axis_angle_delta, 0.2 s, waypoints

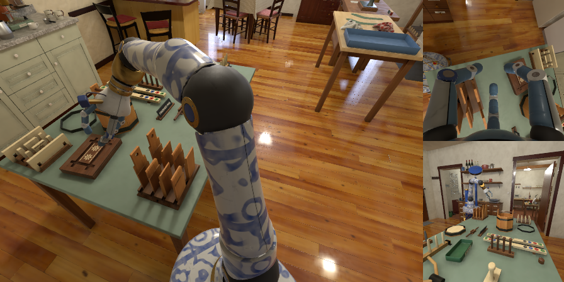R 523 202 329, -1 61 -79, 100 2 0, 45, tips 0 -31 147, 26 15 147, -26 15 147. Base. Camera 11 113 730, 61 -33 -72, -47 -88 0

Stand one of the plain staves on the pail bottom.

position: 0.0 0.0 0.0; thumb: 0.0 0.1 0.0; index: 0.1 0.0 0.0; middle: 0.0 0.0 0.0
base: 1.6 -6.1 4.8
